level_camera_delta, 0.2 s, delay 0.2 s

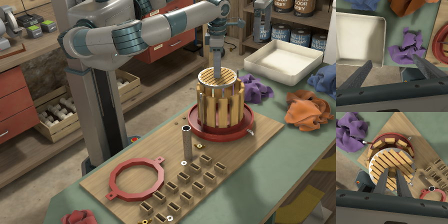R 131 710 1236, -1 100 0, -18 0 -98, 24. L 370 711 1563, 0 100 0, -51 0 -86, 128. Base. Camera 967, -5 58 81, 100 9 0

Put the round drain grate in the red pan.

R513524504500500499476 L500500500
